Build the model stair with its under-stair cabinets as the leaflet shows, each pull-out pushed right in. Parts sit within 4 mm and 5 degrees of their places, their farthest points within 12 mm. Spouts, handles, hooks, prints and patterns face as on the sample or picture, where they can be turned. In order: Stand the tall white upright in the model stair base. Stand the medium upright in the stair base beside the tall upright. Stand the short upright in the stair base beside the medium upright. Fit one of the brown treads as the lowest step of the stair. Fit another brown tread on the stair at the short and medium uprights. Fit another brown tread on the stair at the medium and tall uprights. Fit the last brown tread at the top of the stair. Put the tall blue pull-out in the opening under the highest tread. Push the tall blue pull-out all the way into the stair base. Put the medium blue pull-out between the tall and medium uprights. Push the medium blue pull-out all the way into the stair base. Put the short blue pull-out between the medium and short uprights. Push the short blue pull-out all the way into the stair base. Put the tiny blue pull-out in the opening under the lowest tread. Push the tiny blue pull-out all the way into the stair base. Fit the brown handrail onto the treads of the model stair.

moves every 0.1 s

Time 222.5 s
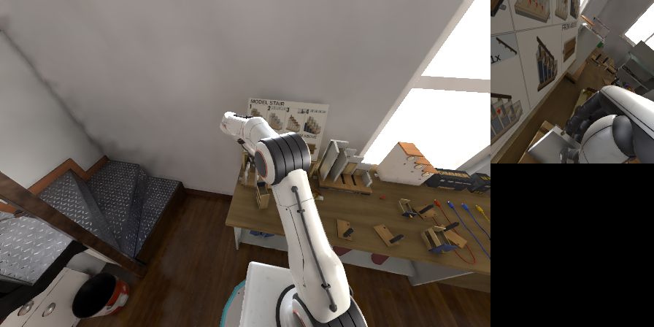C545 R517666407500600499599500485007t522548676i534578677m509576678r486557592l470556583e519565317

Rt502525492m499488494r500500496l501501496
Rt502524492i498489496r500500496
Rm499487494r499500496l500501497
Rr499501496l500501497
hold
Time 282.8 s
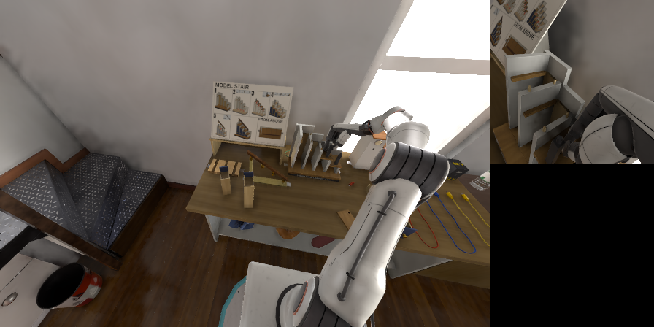C545 R607646420471595493468497595000t523559676i524575678m509562595r486558584l470558576e583567312

Rm500500496r499501496l500501497
R496519500t499512496i502486495m500500498r499500498
R499507499500500501500t499499499i500499498m500500503r500499503l501499502
R502495499t498484501i498515500m500500507r500499506l501497508
R504485500t498477501i498522501m500500513r500499511l501498506
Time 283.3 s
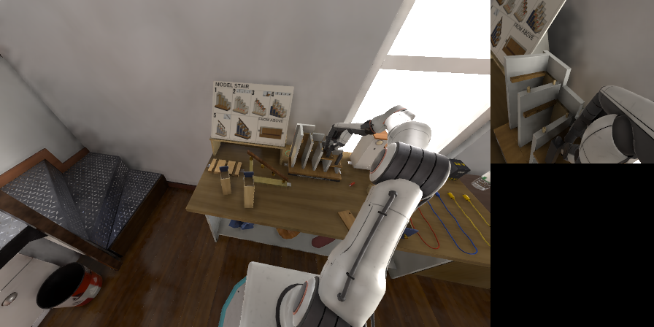C545 R608644419470595492468498595000t522552676i523581678m509561597r486557586l470556579e583567310

R510473496501504499500t499481501i498519500r500500509
R520464487501513497500i499510500l500500502
R531462478501521496500l500500502
R539466471500525495500l500500502
R542477468499527494500l500500503
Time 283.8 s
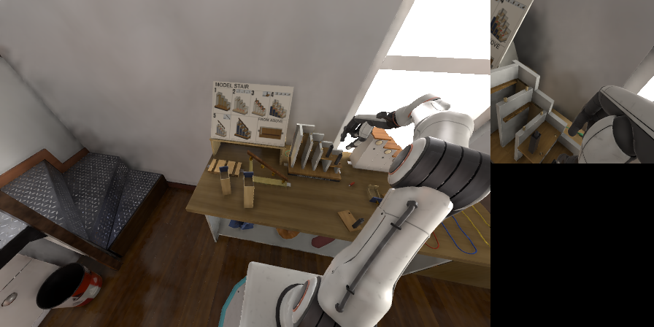C545 R621629412474597501494498600020t522537676i522596678m509561605r486557594l470556582e580555299

R544485467499529493500
R544494467498530493500
R543501467497529493500l501499501
R541508468496529494500
R539512469496529494500
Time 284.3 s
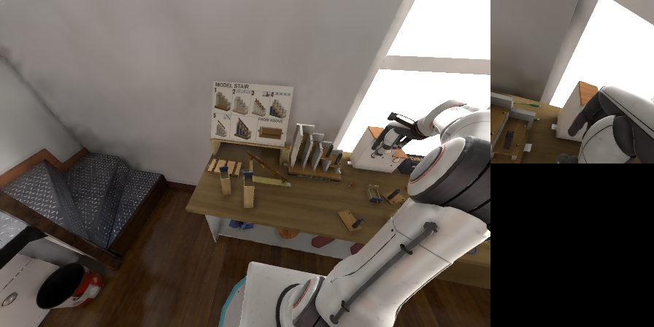C545 R646627395487599508548499588020t521537676i522596678m509561605r486557594l470555585e572545285

R537516470495528494500
R534519471495526495500
R533522471496526496500
R532524471496525496500
R532528471495525497500
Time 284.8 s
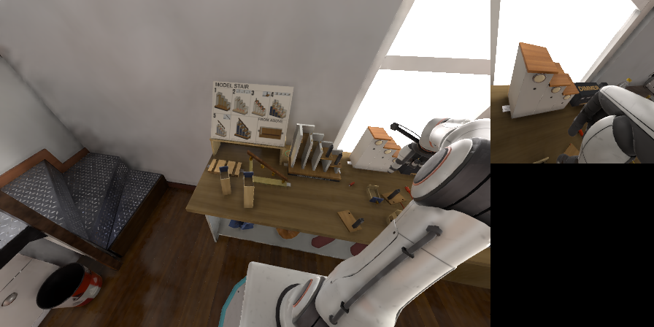C545 R666637379496600506584500554020t522537676i522596678m509561605r486557594l470555585e572544283

R533534469495526497500
R529532472495523497500
R520526480496516498500
R511516489497509498500
R504507495
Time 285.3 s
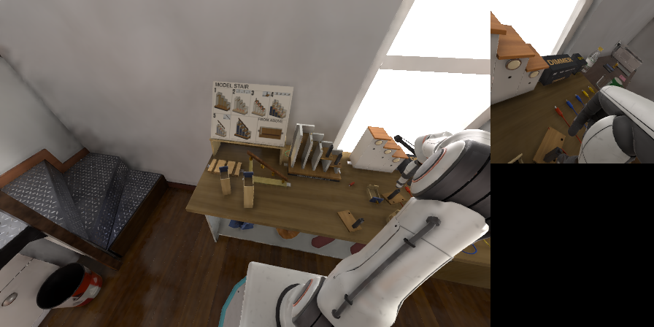C545 R679652367499600501598501522020t521537676i522596678m509561605r486557594l470555585e578548287

R500502498498501499500
hold
hold
hold
R499508500500498499500t500502500i500498500
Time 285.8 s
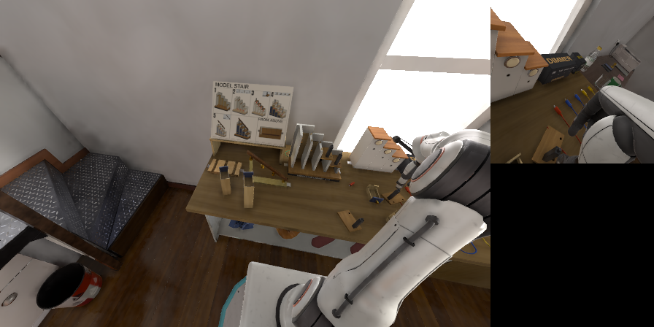C545 R679652367500600500598500522020t522537676i522596678m509561605r486557594l470555585e578549288

R499518500500495499500t500504500i500495500
R499526499t500504500i500495500
R500528499t500504500i500495500
R499527499t500504500i500495500
R499520500i500494500
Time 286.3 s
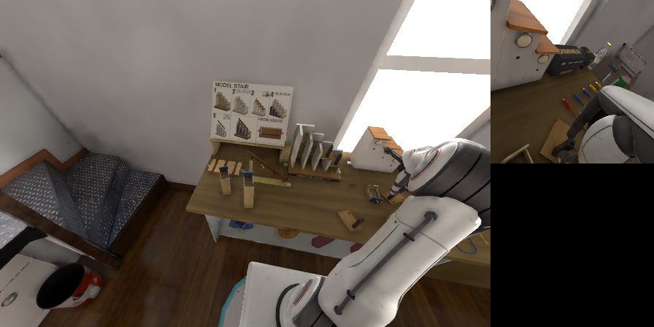C545 R679667367500600500597500526011t522543676i522589678m509561605r486557594l470555585e582552291

R499509500t499503500i500494500
R499502499t500504500i501494500
Rt500504500i501494500
Rt500504500i501494500
Rt500504500i501494500
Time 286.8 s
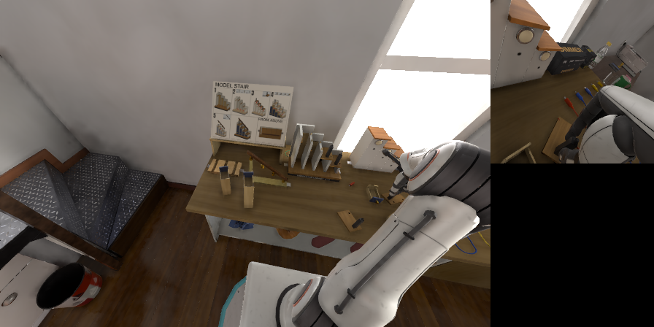C545 R679668367500600500597500526002t522548677i523581679m509561605r486557594l470555585e582552291

Rt500501500i500498499
Rt500508498i501492497m500500498r500500498l500501498
Rt501515495i502485494m500500495r500500496l501500496
Rt502520493i503480492r500500496
Rm500500495r500500496l501501496
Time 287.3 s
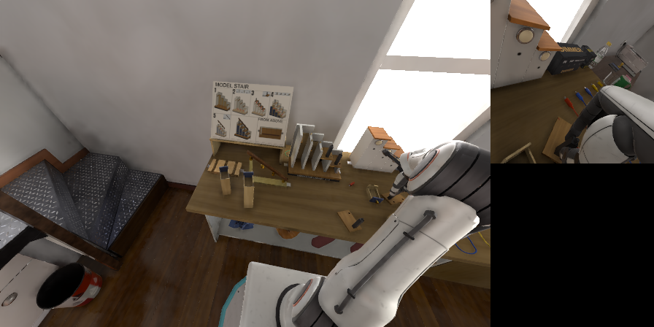C545 R679668367500600500597500526000t521549676i523579678m509562600r486557590l470555581e582552291

R499496499t502519494i503480493m500500496r500500496l501501496
R499485499m500500496r500500496
R497471499500499500500m500500496r500501496l500501497
R491458501500495500500m500500496r499501496l500501497
R483452505500491501500m500500496r499501496l500501497
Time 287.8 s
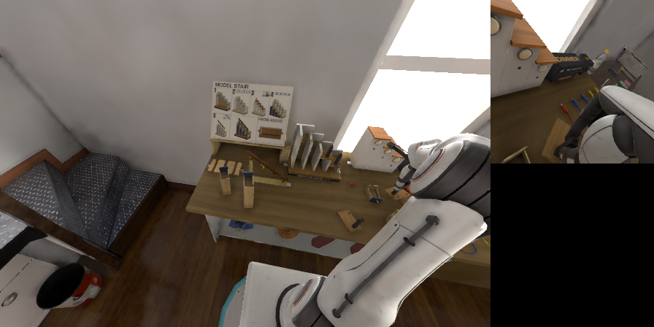C545 R677658367501600500596499529000t521549676i523578678m509562595r486557584l470557576e578549288

R472453511499487501500m500500496r499501496l500501497
R463459516499484501500
R458462520500482501500m500501497r500502498l500501498
R457464522500481501500
R456466524499480501500
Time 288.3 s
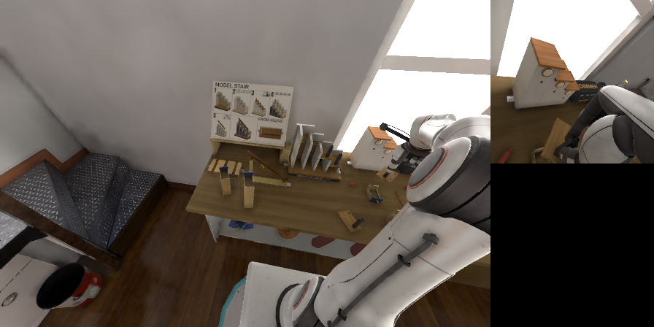C545 R656634377501600499581500558000t521549676i523578678m509563590r486559580l469559573e567541280

R455467524499480501500m500501499r499502499
R456468524500480501500
R455468525500479501500
R454470524500479501500
R453471525500479501500
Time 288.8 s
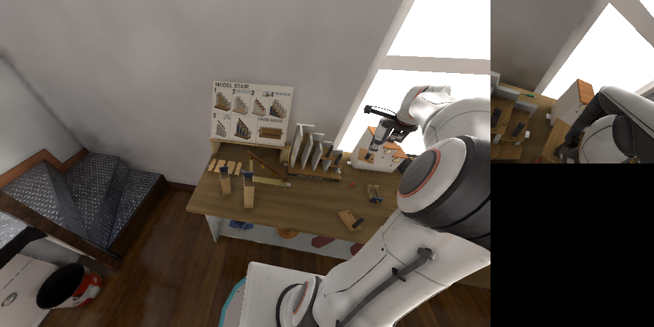C545 R633617390503600498554501584001t521549676i523578678m509564589r485561580l469559573e559538276

R452473525501480501500
R451474526501481501500
R450478525501482501500
R449484525501483501500
R450494523501487501500
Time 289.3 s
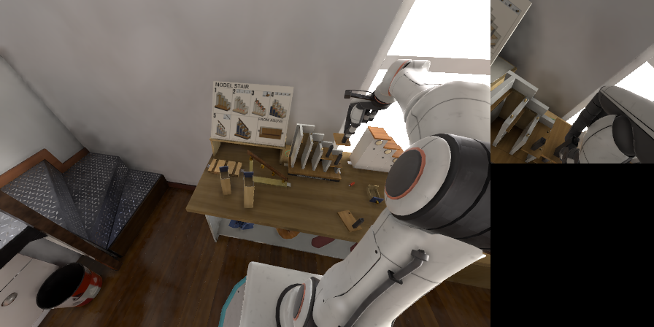C545 R606606404504600499523500597001t521549676i523578678m509564589r485561580l469559573e555538277

R454505519501491501500
R463520513
R474530507
R486529503
R495520501
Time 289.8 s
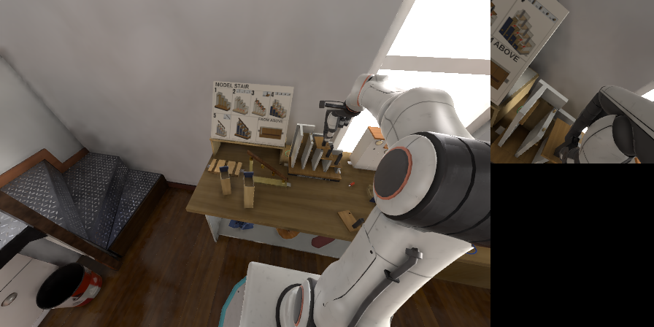C545 R592618409504600500518500598001t521549676i523578678m509564589r485561580l469559573e553538279

R499510499
R499503499500499500500
Rt503519494
hold
R500499499501501500500
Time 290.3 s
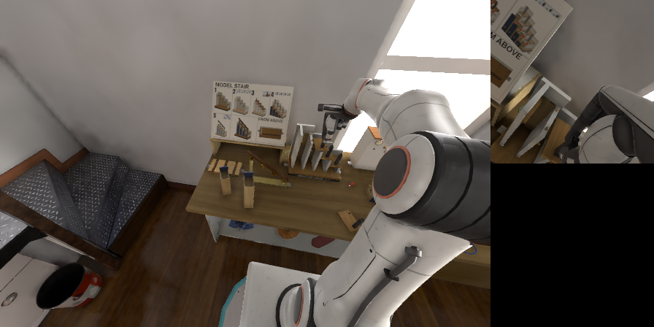C545 R591620409504600500517500598001t521549676i523578678m509564589r485561580l469559573e553538279

R498501503503502500500
R496503507504503500500
R495505507503503500500
R496505505
R498504502
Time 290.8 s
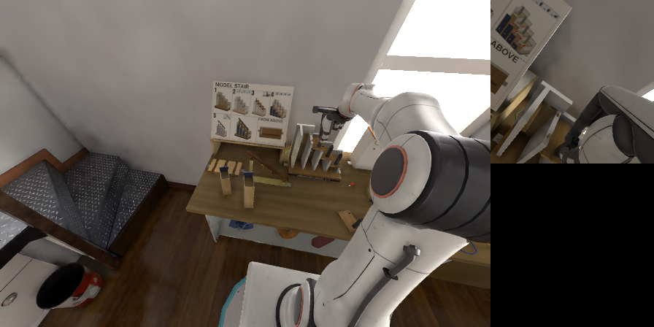C545 R589622412503600503521496598001t521549676i523578678m509564589r485561580l469559573e552538280

R499503500
R500502499
R500502499
hold
R500501499
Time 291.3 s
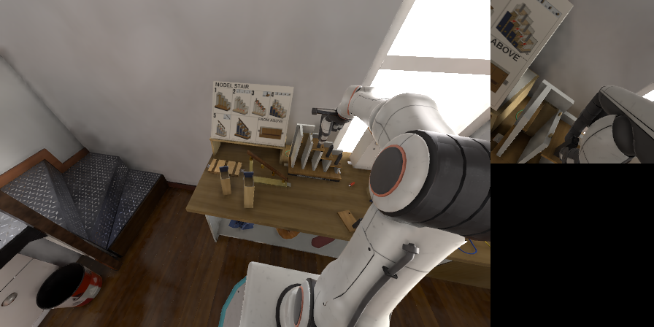C545 R589624413504600504521496598001t521549676i523578678m509564589r485561580l469559573e553539281

hold
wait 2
R500501499t502510498i502490497
Rt500499500i500499500
Ri500501500
R500499499t500499500i500502500
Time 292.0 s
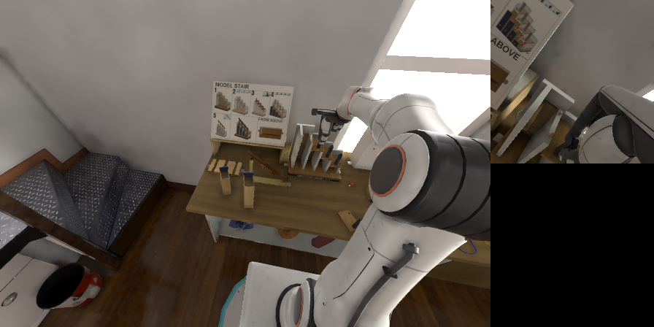C545 R589624413504600504521496598004t521546677i523579679m509564589r485561580l469559573e553539281

R500498499t500499500i499503500
R502498499t500498500i499503500
R509500499t501494499i499509499m500498504r500499502l500499502
R515502500500499501500m500497506r500497509l501497508
R516504505498492503500t500497500i499507500m499498511r500499507l500499506
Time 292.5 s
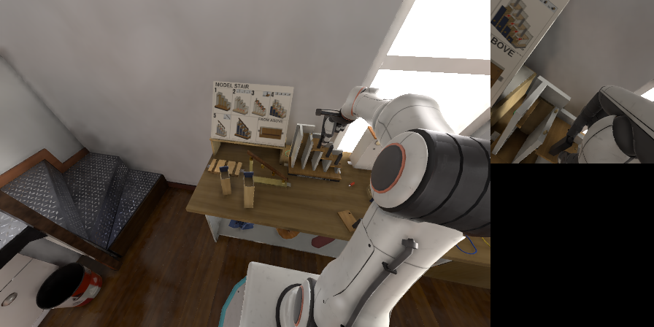C545 R594625413502600503519497598013t522541676i522588678m510561594r486558585l469557577e554539282

R513504510497484506500t500501500r500499504l501499503
R509503510497485506500t500503500r500500503l501500502
Rt500503500m500500503l501500502
Rm500500503r500501504l500500502
R499498498501500500500m500500503r500500503l500500502
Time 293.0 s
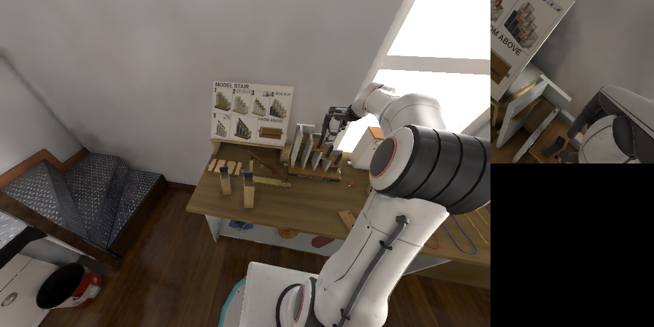C545 R596626416496600499503501600011t522543676i522590678m509561602r486559590l469557581e560544290

Rm500501503r500500503l500500502
Ri501499500m499501503l501500502
R501501502500494503500t500504500i501494500r500499502l501499503
R501505509500483507500l501499502
R499509513500476509500t500504500i501494500
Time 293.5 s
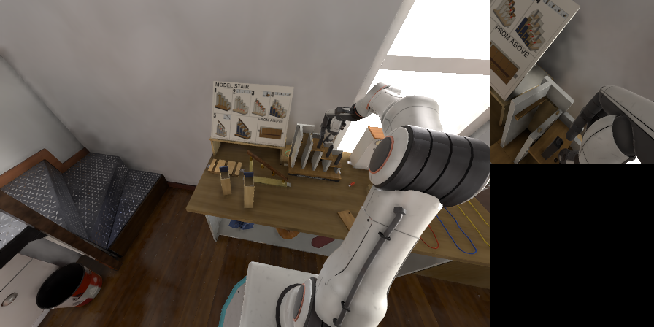C545 R596628419491600498487501599005t522547676i523585678m508562606r486557594l470556585e564546295

R494510512501475510500t500504500i501494500
R492509508501482511500i500494500
R493509505499492512500t500504500i500494500m501500500
R495510502498498510500t500504500i500494500
R497512500499500506500t499504500i500494500
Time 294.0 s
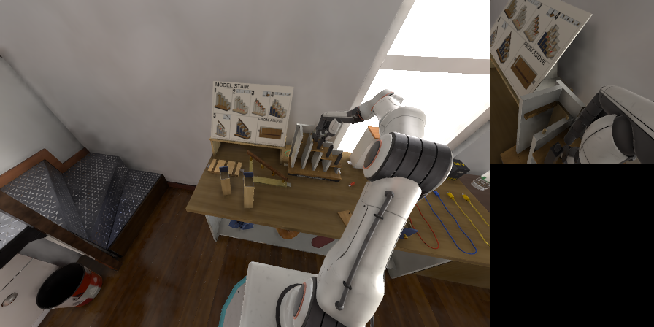C545 R592633422474596493466497594000t522552676i523576679m509562606r486557594l470556585e573558307

R498512499t499504500
R499515499499500502500t499504500
R499519500499500502500t500504500
R498524500499500502500t499504500
R497526500499500502500t498505500
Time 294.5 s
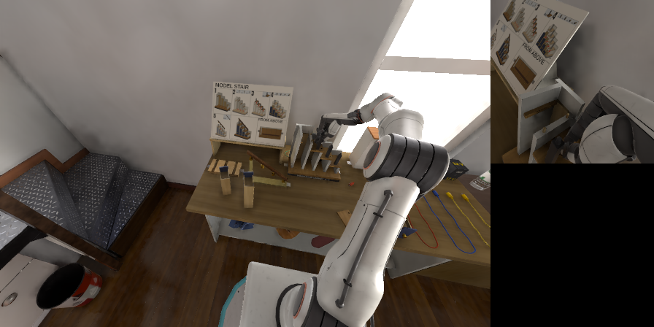C545 R592634423471595493467497594000t523556677i523574679m509562606r486557594l470556585e575560310

Rt499505498i501494498m500500499r500500499l500500499
R496527501t499508497i502490497m500500495r500500496l501500496
Rt499510496i502489496
Rt499514496i502486495m500500495r500500496l501501496
R496524501t499514495m500500496r500500497
